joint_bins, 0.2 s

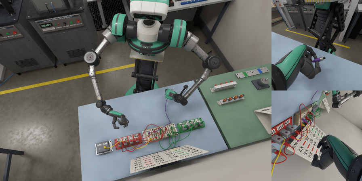R joints 72 35 -95 63 13 34 -22, 663 -64 1046, 90 41 -17, -41 91 1, 15, tips 17 26 107, 17 68 108, 6 43 74, -10 40 66, -21 39 59. L joints 46 63 -74 98 110 -86 -73, 251 254 905, -47 17 -87, 32 95 1, 3, tips 18 -34 106, 18 -58 108, 6 -45 62, -10 -43 56, -22 -42 51. Torso joints 382. Base. Camera 865 102 2021, -46 -12 -88, -20 98 -3

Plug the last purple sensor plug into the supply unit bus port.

128 128 128 128 128 128 128 39 128 128 128 128 128 128 128 128 128 128 128 128 128 128 128 134 137 135 142 135 120 138 0 128 128 128 128 128 128 128 128 128 128 128 128 128 128 128 128 128 128 128
